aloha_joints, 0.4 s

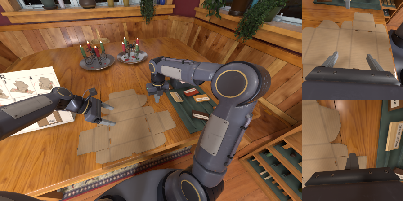R joints -13 23 -2 89 -20 74 18, 476 -190 848, 0 0 -100, 0 -100 0, 0. L joints 3 19 12 103 21 57 -93, 434 67 856, 0 -67 -74, -100 -1 0, 90. Torso joints 307. Base. Head -17 46. Camera 49 -24 1322, 66 -20 -72, -29 -96 0
[0.048, 0.325, 0.202, 1.794, 0.374, 0.999, -1.624, 0.82, -0.222, 0.401, -0.029, 1.545, -0.351, 1.283, 0.308, 0.00, 0.307, 0.000, 0.000, 0.000, -0.298, 0.804]

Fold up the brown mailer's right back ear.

[0.044, 0.314, 0.206, 1.783, 0.370, 1.016, -1.607, 0.82, -0.228, 0.396, -0.027, 1.530, -0.349, 1.306, 0.308, 0.00, 0.283, 0.000, 0.000, 0.000, -0.295, 0.804]
